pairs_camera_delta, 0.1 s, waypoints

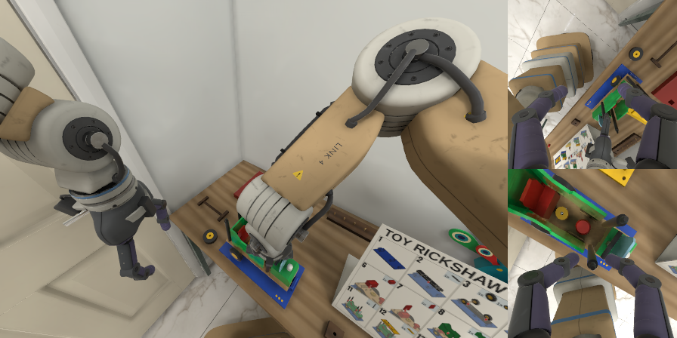R 43 235 464, 6 60 80, 99 7 -12, 33, tips 0 -25 146, 0 25 147. L -182 143 319, 1 75 66, -4 -66 75, 65, tips 0 42 146, 0 -40 147. Base. Head -7 41. Camera 1414, 0 -75 -66

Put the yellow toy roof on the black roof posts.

R: position x=+0 y=-8 z=-7 rotation rx=+0.1 ry=-0.3 rz=+0.4 grip=-1 thumb thumb_x=+0 thumb_y=+0 thumb_z=+0 index index_x=+0 index_y=+0 index_z=-1 | L: position x=+1 y=+0 z=+0 rotation rx=+0.0 ry=+0.0 rz=-0.1 grip=-1 thumb thumb_x=+0 thumb_y=+0 thumb_z=+0 index index_x=+0 index_y=+0 index_z=+0 | base forward=+0 left=+0 turn_left=+0.0 | head pan=-1.0 tilt=+0.1
